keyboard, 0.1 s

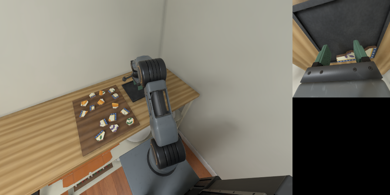R -66 584 621, 0 100 1, -51 -1 86, 64. Base. Camera 646, 0 76 64, 100 0 0

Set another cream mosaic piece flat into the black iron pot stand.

> a22 s10 q2
